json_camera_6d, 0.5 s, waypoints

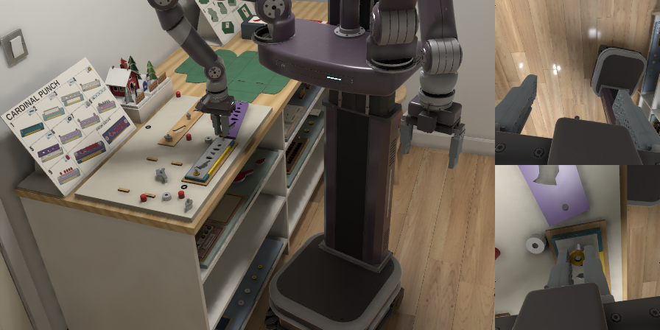R -83 -111 1897, 8 82 56, 92 15 -35, 18. L 385 -24 1240, 7 82 57, -80 -29 53, 94. Base. Camera 1048, -7 -82 -56
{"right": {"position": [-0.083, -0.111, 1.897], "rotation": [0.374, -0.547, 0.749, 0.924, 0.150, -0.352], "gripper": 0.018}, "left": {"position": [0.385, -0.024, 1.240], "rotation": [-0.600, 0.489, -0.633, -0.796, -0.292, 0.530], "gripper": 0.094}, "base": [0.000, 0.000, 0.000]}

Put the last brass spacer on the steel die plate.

{"right": {"position": [-0.080, -0.091, 1.912], "rotation": [0.374, -0.547, 0.749, 0.924, 0.150, -0.352], "gripper": 0.000}, "left": {"position": [0.386, -0.024, 1.240], "rotation": [-0.600, 0.489, -0.633, -0.796, -0.292, 0.530], "gripper": 0.094}, "base": [0.000, 0.000, 0.000]}
